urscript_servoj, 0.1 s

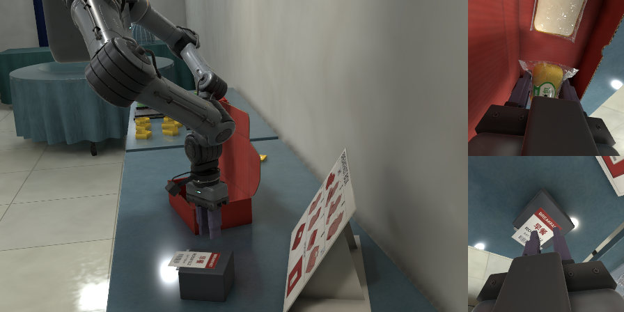R joints 29 69 -73 117 -56 -35 83, 262 -330 931, 1 1 -100, 64 -77 0, 26. L joints 49 44 -97 112 -64 -40 74, 273 184 911, 0 0 -100, -97 -24 0, 50. Torso joints 629. Base. Camera 222 -1498 1479, 9 95 -30, 99 -10 -4
servoj([0.4978, 1.2121, -1.2824, 2.0392, -0.9812, -0.6078, 1.4546]) # right
rq_move(184) # right
servoj([0.8504, 0.7637, -1.6913, 1.9473, -1.1239, -0.6970, 1.2973]) # left
rq_move(118) # left
set_torso([0.629])
set_base([0.000, 0.000, 0.0000])

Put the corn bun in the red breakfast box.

servoj([0.4972, 1.2143, -1.2825, 2.0404, -0.9806, -0.6072, 1.4541]) # right
servoj([0.8197, 0.7490, -1.6997, 1.8915, -1.0625, -0.7046, 1.2436]) # left
rq_move(123) # left
set_base([0.000, 0.000, 0.0003])
